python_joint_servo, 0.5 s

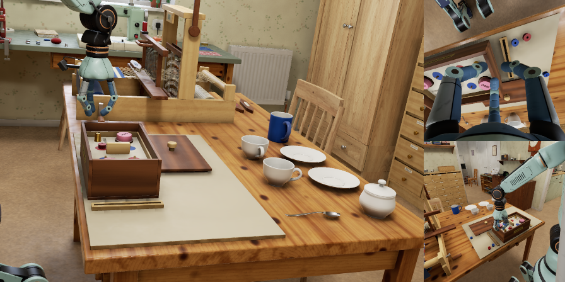R joints -19 -9 127 -6 52 -11, 297 95 142, 0 -1 -100, 83 56 -1, 29, tips 0 -22 146, 19 11 146, -20 12 146. Torso joints 114. Base. Camera -51 -1200 524, 47 83 -31, 88 -45 12
arm.servo_j([-0.334, -0.163, 2.210, -0.104, 0.902, -0.198])
arm.gripper.move(0.029)
arm.move_thumb(0.000, -0.022, 0.146)
arm.move_index(0.019, 0.011, 0.146)
arm.move_middle(-0.020, 0.012, 0.146)
torso.move(0.114)
base.move(0.000, 0.000, 0.000)

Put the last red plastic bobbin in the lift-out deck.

arm.servo_j([-0.564, 0.066, 2.168, -0.176, 0.736, 0.407])
arm.move_thumb(0.000, -0.023, 0.146)
